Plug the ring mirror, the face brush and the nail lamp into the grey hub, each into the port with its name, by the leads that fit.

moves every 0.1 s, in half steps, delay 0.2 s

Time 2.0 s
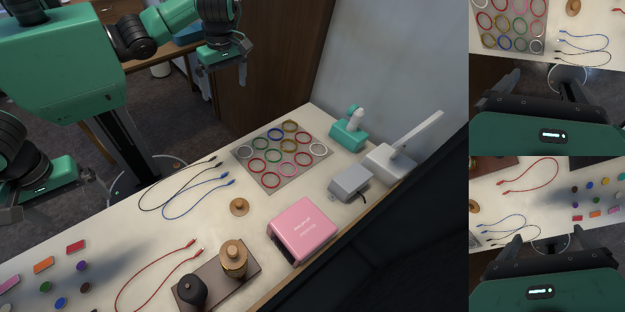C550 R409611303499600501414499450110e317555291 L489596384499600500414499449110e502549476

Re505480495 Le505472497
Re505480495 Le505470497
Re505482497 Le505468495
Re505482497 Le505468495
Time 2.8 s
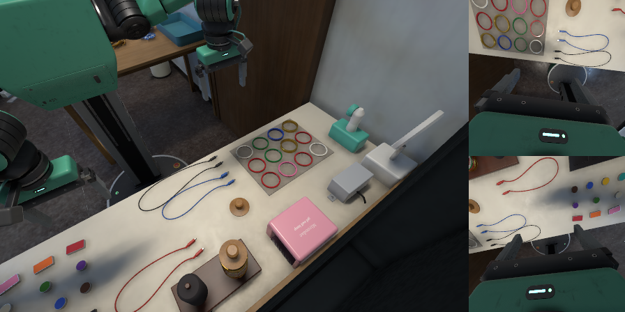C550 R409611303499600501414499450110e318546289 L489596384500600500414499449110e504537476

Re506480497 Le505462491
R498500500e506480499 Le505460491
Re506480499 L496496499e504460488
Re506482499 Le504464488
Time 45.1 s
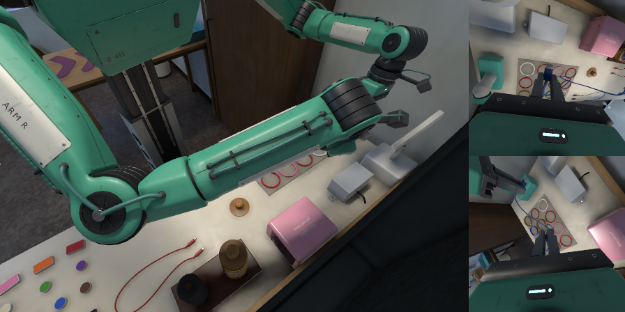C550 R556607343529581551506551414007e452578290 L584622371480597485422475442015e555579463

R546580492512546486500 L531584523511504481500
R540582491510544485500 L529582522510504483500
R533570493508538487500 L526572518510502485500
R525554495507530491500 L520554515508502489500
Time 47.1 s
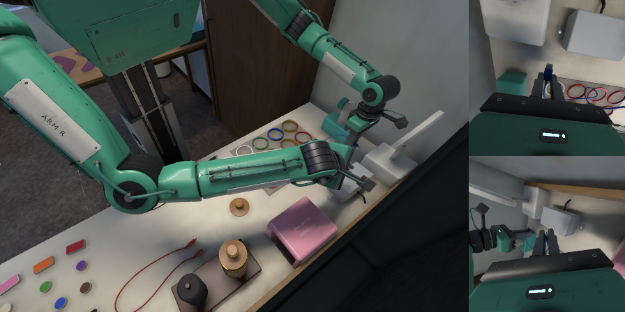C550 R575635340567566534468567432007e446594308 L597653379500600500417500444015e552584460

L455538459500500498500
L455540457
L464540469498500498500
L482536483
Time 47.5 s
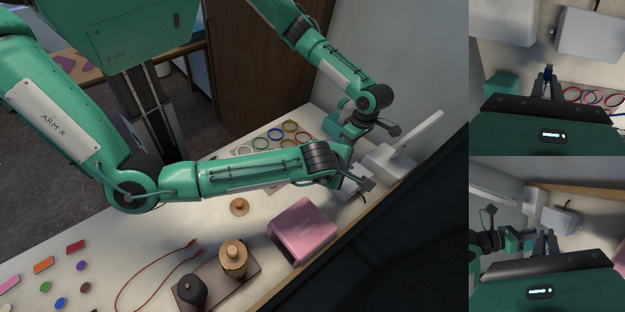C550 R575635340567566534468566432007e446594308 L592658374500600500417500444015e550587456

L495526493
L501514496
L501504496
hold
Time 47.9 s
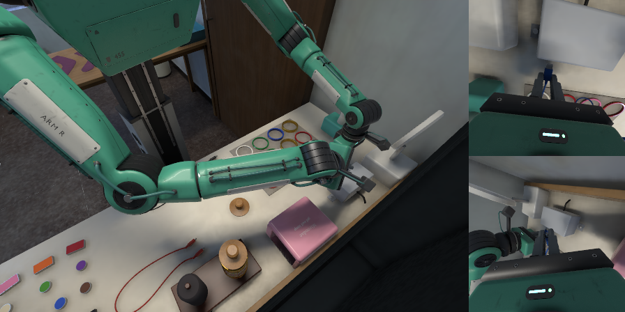C550 R575635340567566534468567432007e446594308 L587666370501600499417500444015e547591452

hold
hold
hold
L502498498502500502500
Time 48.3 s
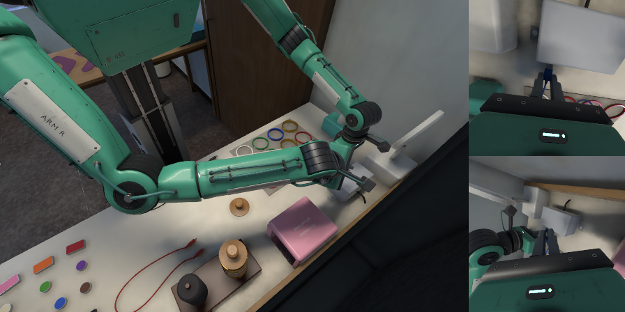C550 R575635340567566534468567432007e446594308 L587667369501600499417500444015e547591452

L505498497
L505500495502500502500
L503502496502500500500
L501502496
L501502496
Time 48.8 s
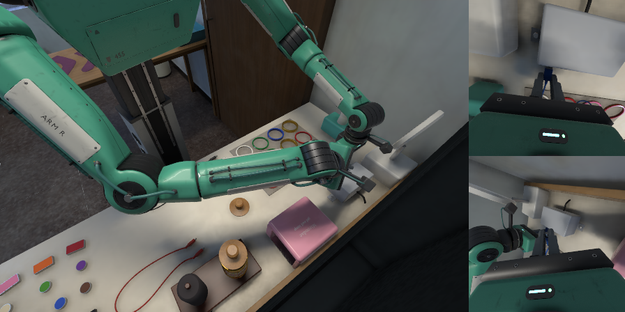C550 R575635340567566534468567432007e446594308 L588667369499600500417500444015e547591450

L501500496
hold
hold
L501496496
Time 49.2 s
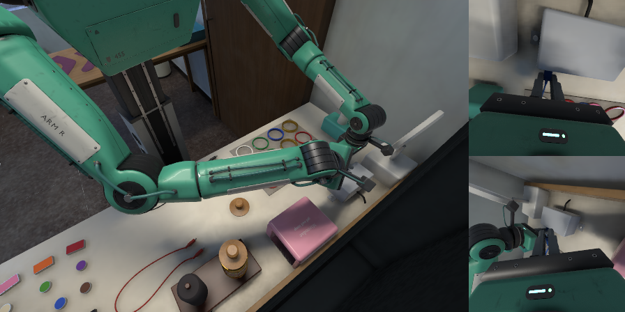C550 R575635340567566534468567432007e446594308 L589668368500600501417500444015e547591448

L503494494498500500500
L506494489
L508494487
L510494485
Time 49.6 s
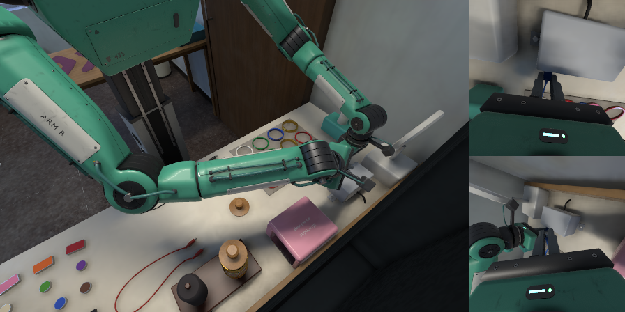C550 R575635340567566534468567432007e446594308 L589668367499600500417499444015e547591447

L510494483497500495500
L512494484
L510492487
hold
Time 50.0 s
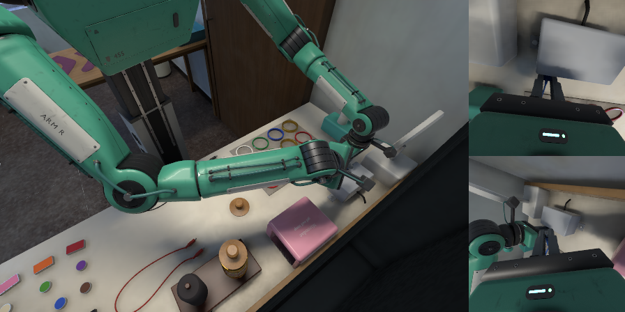C550 R575635340567566534468566432007e446594308 L590668366499600501417500444015e548592445

hold
L503494494
L500498498495498495500
L498498502496498497500
L495498503
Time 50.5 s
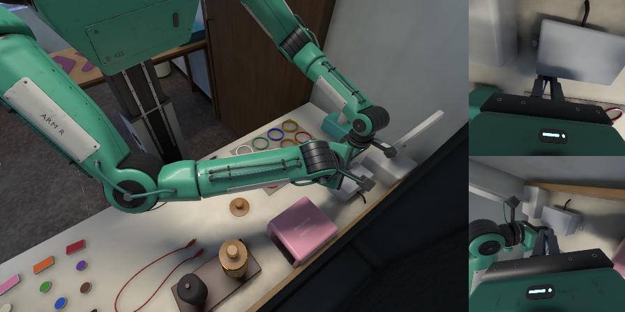C550 R575635340567566534468567432007e446594308 L590668366499600501417500444015e548592445

hold
hold
hold
L495498503500500500510
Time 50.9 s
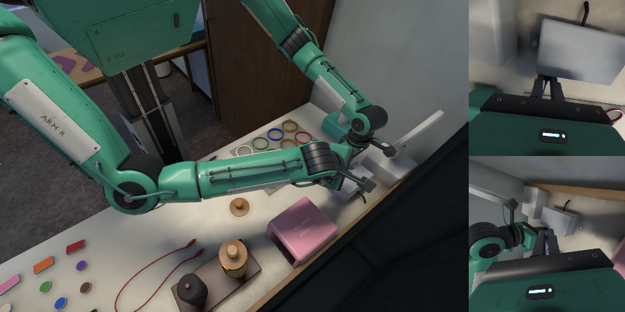C550 R575635339567566534468567432007e446594308 L590668366500600499417500444015e547592447

hold
hold
hold
L497486504
L496464512
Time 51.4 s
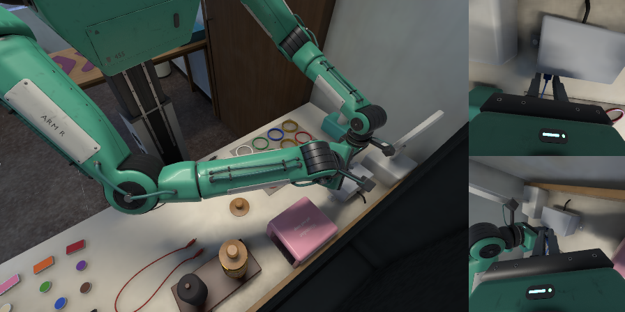C550 R575635340567566534468567432007e446594308 L590668367500600499417500444025e547592448

L488446516496500501500
L472438512485500508500
L457434490470498516500
L455428461454496524500
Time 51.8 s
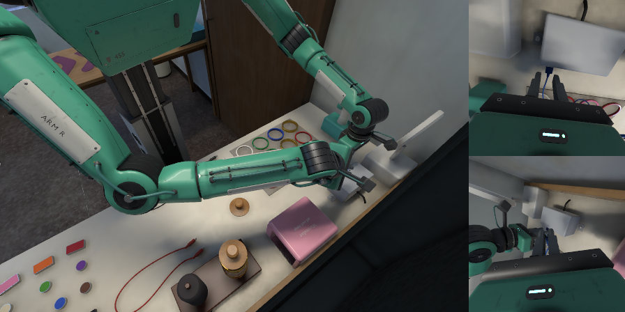C550 R575635339567566534468567432007e446594308 L589662368500600498417499444025e548590452

L456424441446496529500
L457420433443498530500
L460422438446498529500
L463426446450496525500
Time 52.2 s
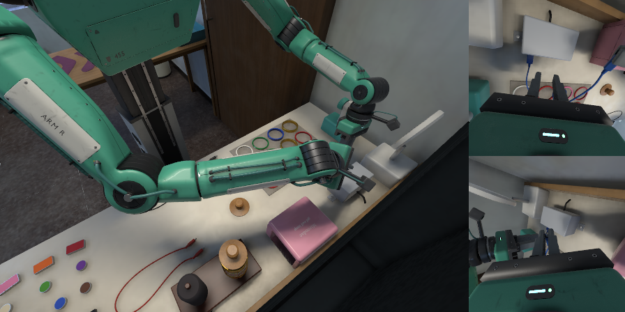C550 R575635340567566534468567432007e446594308 L582650364488596474420475445025e545589461

L470440457459496521500
L476456468470498514500
L486472482481500507500
L493486493492500503500
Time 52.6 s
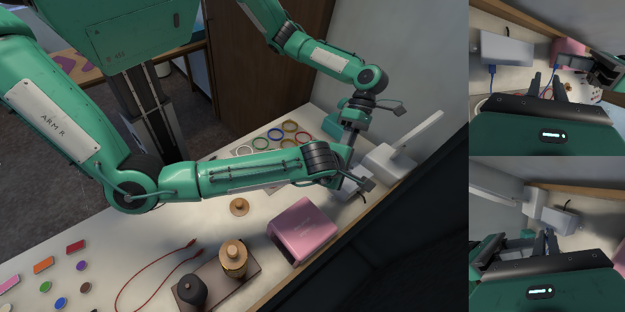C550 R575635340567566534468567432007e446594308 L574633351471573438431439461025e539593463

L496496497
hold
hold
hold
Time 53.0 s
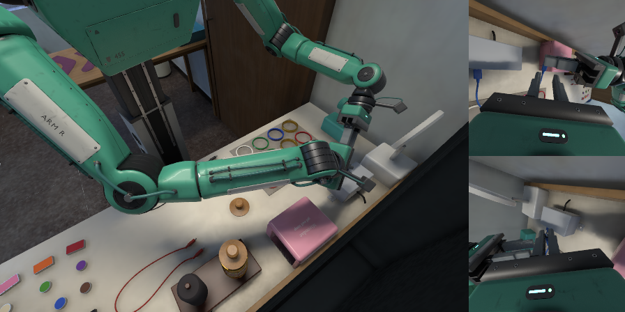C550 R575635340567566534468567432007e446594308 L572630348468567432433434466025e537595463

L495512489499504496504
L493524479497506492500
L491528475497506492500
L493526477497504494500
L491522481
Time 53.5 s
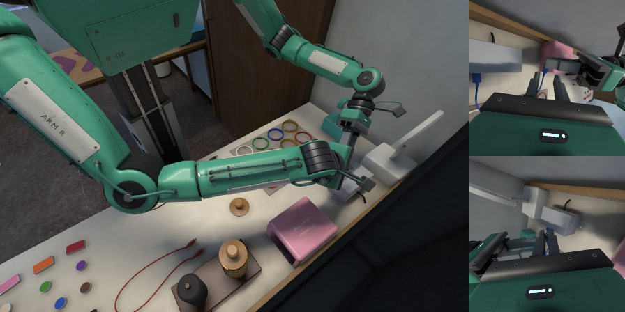C550 R575635340567566534468566432007e446594308 L572633346468567433431435469029e537596461

L490516484
L493506491
L495500495
hold
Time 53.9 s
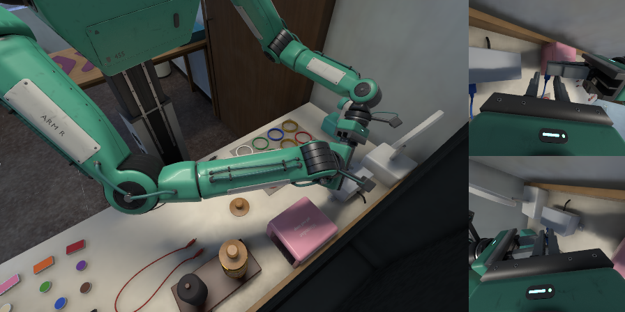C550 R575635340567566534468567432007e446594308 L571638342469567432428437471029e536598457

hold
L498496500500500500471
hold
hold
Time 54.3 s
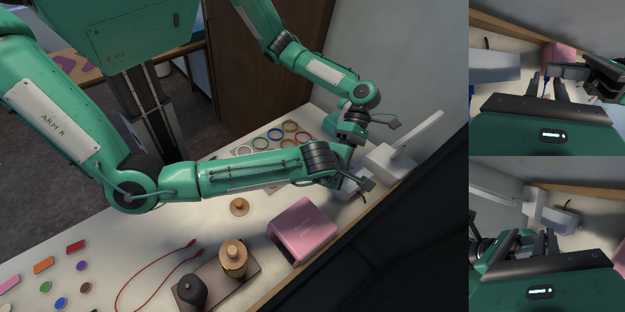C550 R575635340567566534468567432007e446594308 L570638341469567432428437471029e536598456

hold
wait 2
R498498500500502498514
hold
R498498500498500500500
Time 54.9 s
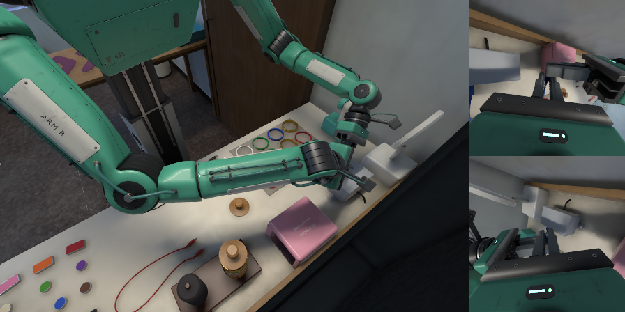C550 R575635340566566534468567432007e446594308 L570638341469567432428437471011e536598456

hold
R494492497500500500500 L506502513506500497500
R487484492 L522510533518500490500
R482476485 L540518558530500486500
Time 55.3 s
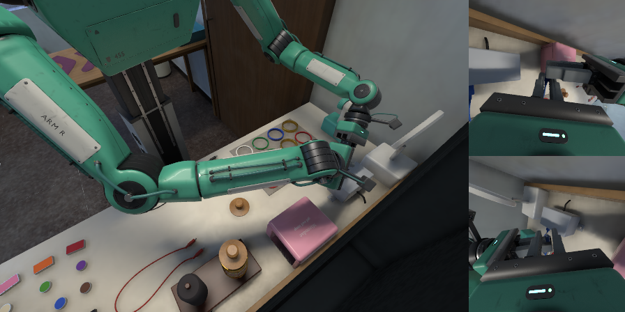C550 R575635340567567534468566432021e446594308 L570638341469567432428437471011e536598456

R480470483e487494474 L556526578541500481500
R480470483 L566528590547500478500
R484474486 L566528592549498479500
R487480494 L557522581543498482500
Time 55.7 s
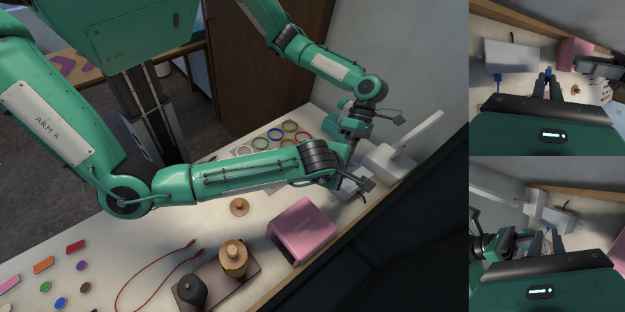C550 R572631337567566534468566432021e444594305 L579642352476581447423450460011e542593460

R492484501 L544514561532500484500
R497488508 L530510545524500489500
R502488512500498500500 L520508533517500492500
R502490512 L521508535519500491500
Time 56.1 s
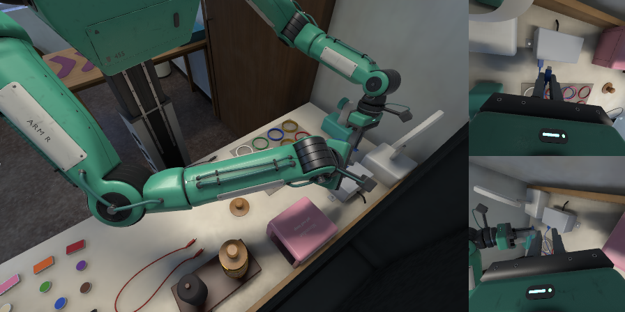C550 R570627335567566534468566432021e442594302 L591647369488596473418475448011e549585462

R502494512 L530512545524500487500
R501502508 L532516547526500487500
R499508504500498500500 L523520536524500489500
R496510501 L511514520517500492500
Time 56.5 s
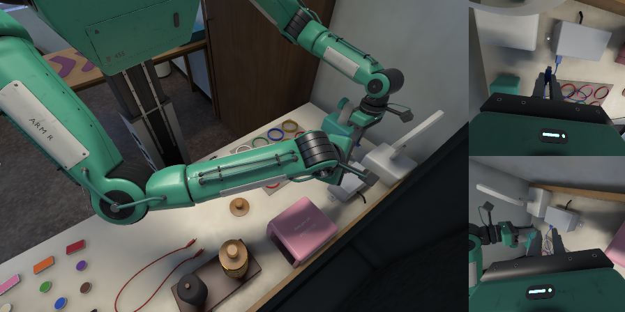C550 R571626338566567534469566432021e443593303 L597650377495599488417489445011e551583462

L503506506
hold
hold
hold
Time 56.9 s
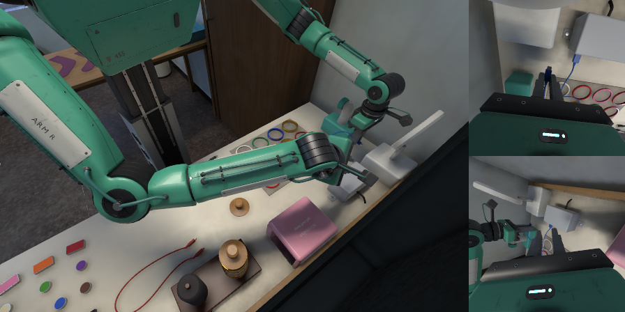C550 R571627338566567535469566432021e443594304 L601653382500600500417500445011e553582460

L515512506498498500500
R498498500 L534528515
L548538519496498499500
L550542519496498497500
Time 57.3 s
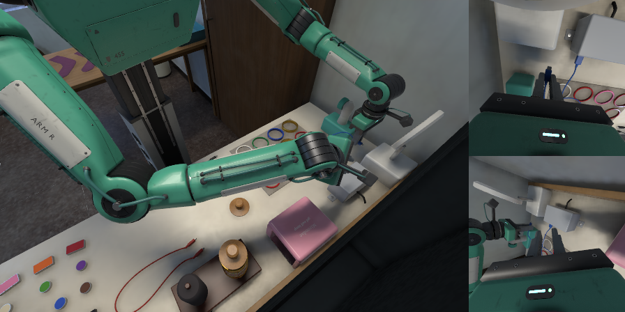C550 R571627338566567535469566432021e443594304 L603655383500600499417500444011e553582460

L537540513
L519534507
L506522501
L503512496
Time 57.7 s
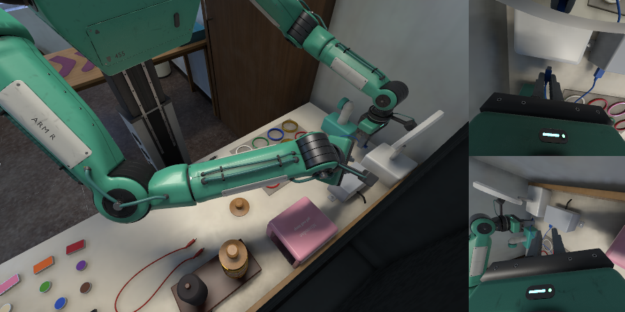C550 R572627338566567535469566432021e443594304 L612664386500600498418499443011e553584456

hold
hold
L498496500
hold
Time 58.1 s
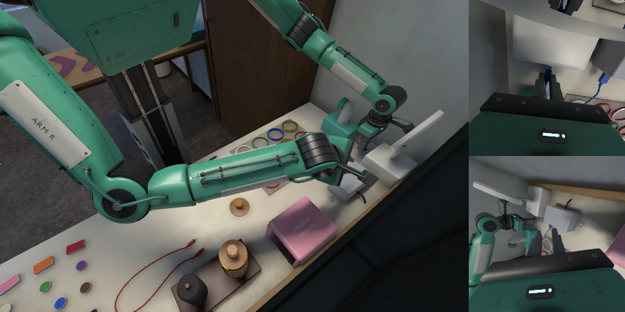C550 R571627338566567535469566432021e443594304 L613667385501600498418500443011e553585453

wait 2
L503500496
L507504493
L507504493502500500500
L505504495
L503502496
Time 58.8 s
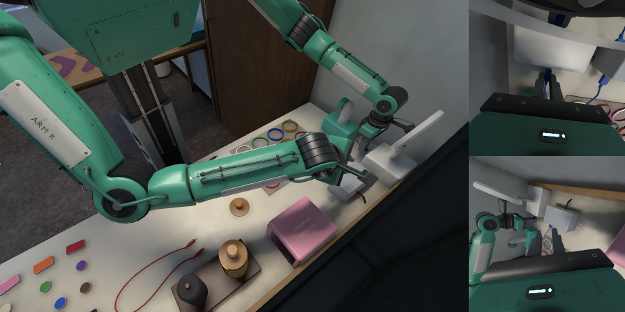C550 R571627338566567535469566432021e443594304 L614668385501600498418499443011e553585452

L501502496
L501502496
L501502496
hold
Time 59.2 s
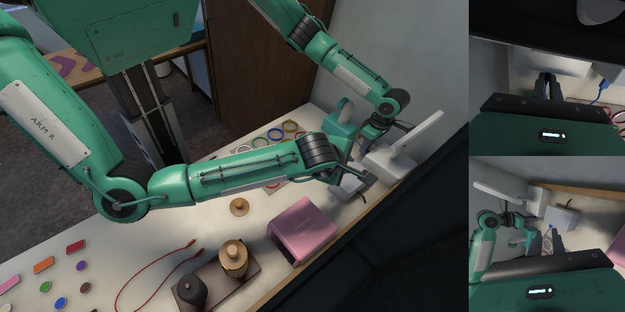C550 R571627338566567535469566432021e443593304 L615668384501600499418500443011e554585449

hold
hold
hold
L503498492498500498500
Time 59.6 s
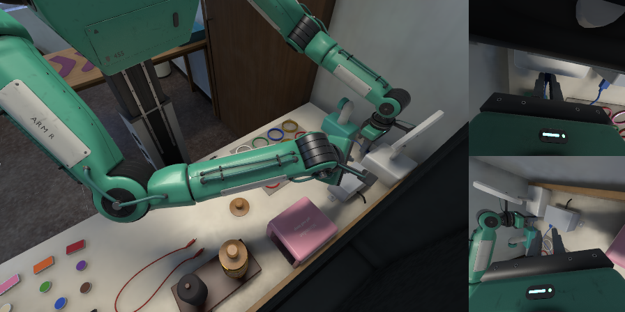C550 R571627338566567535469566432021e443593304 L615668384501600499418500443011e554585449

L506494487
L508494483496500497500
L509494481
L511492481
L511492481
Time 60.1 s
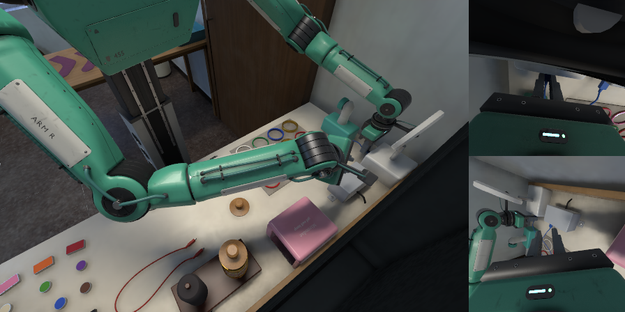C550 R571627339566567535469566432021e444593304 L616668383500600499418500443011e554585448

hold
hold
hold
L503494492493498495500
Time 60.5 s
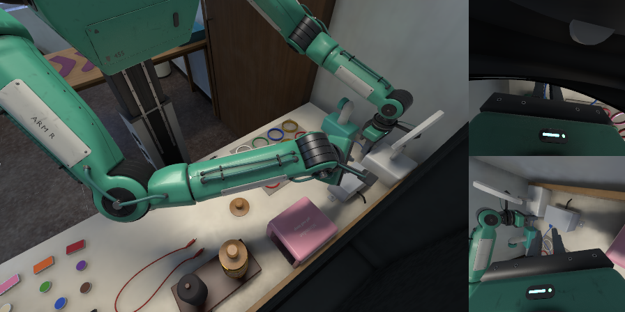C550 R571627338566567535469566432021e444593304 L616668382500600499418500443011e554585447

L501498496
L498498500
L496498501
L496498501
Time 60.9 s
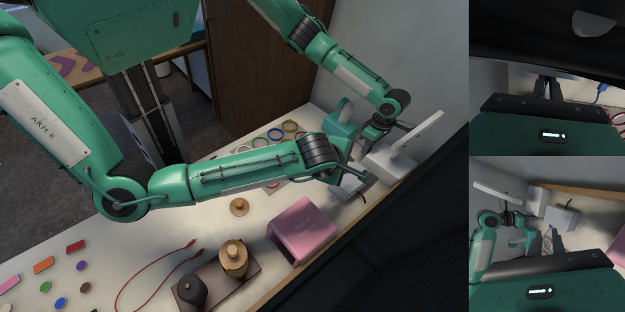C550 R571627338566567535469566432021e443593304 L616669382502600496418499443011e554585448

hold
hold
R496498499500500498503 L496498501500500500510
hold
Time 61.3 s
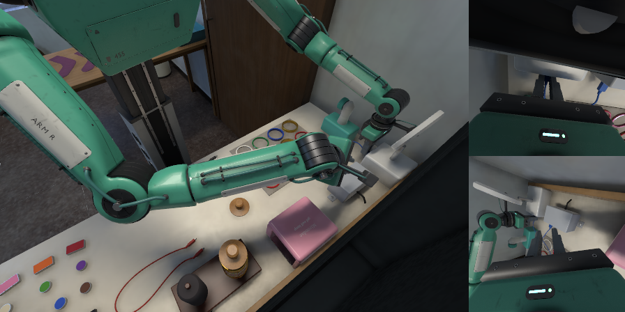C550 R572627338566567535469566432021e443593304 L616669382503600496418500443011e553585450

hold
hold
R488500500498498502500 L497486506
R470504500495492503500 L498466512
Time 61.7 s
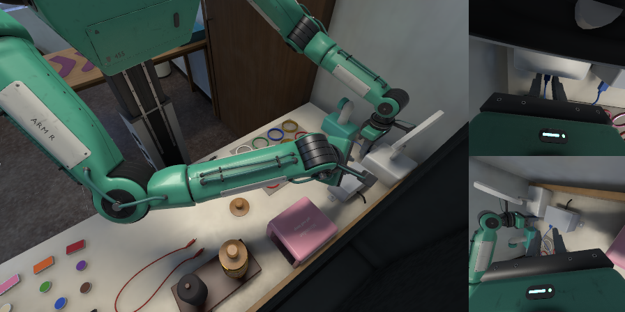C550 R571627338566566535470567432024e443594304 L616669383502600496418499443021e553586450

R450508499493486505500 L483452520
R434510499491480509500 L454452524497498504500
R421512499488476511500 L421462513493494509500
R409516497486472510500 L396472492488492514500
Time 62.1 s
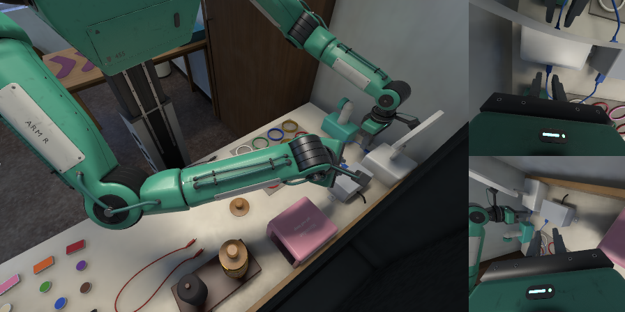C550 R565629338562569537472563427024e440594301 L614662385502600495418499443021e553584455

R404520497486470512500 L379476471485490518500
R400520496486470514500 L372476464485488520500
R400520496486470514500e462488456 L370476464483488522500
R400520496486468512500 L369476466483488522500
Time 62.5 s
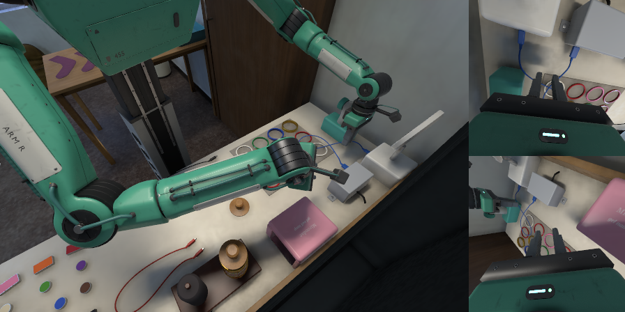C550 R546633338548578540483553417024e431594293 L592656383493599487423486438021e548584467

R400520496484468512500 L370476464483488520500
R400520496484470514500 L372476460483488520500
R400520492484470514500 L373478454481488520500
R401520486484468512500 L376478450481488520500
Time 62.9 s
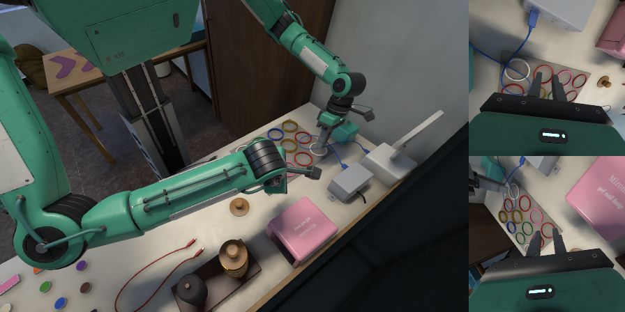C550 R525637337531586540498543410024e422592284 L566651376480595474432468434021e539588474

R402522478484468510500 L378480447479490517500
R405524471482468510500 L381480443479490517500
R408524465481468507500 L381480441480488515500
R413524458481470505500 L383480439478488515500
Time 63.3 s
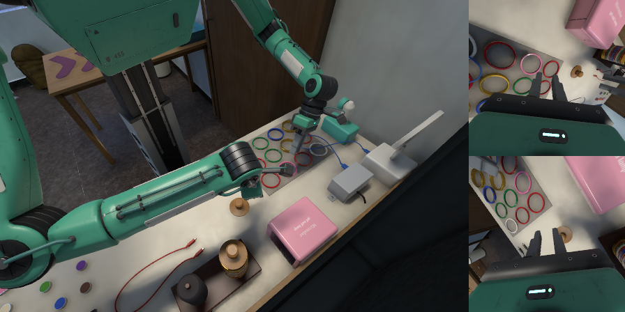C550 R505642334516592535516533407024e413589278 L540647366471587459443450435021e529594476

R416524452481470503500e456470466 L381482439478488515500
R418524448481470503500 L381482441480488515500
R421524445479470503500 L383480441480488515500
R423526445480470501500 L385480442478488515500
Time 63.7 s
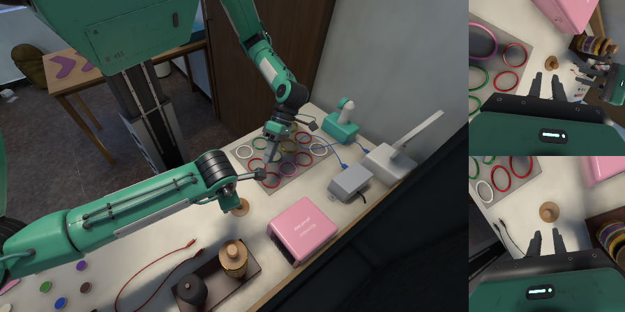C550 R487647325506597524536521409024e403584271 L516644353466576444455435439021e514601475

R427524447482470501500 L387480442478490515500e402530476
R430526452482470501500 L387480444478490515500e401524474
R443528458484474502500 L392484447480488515500
R456532468484478500500 L406494453480488513500
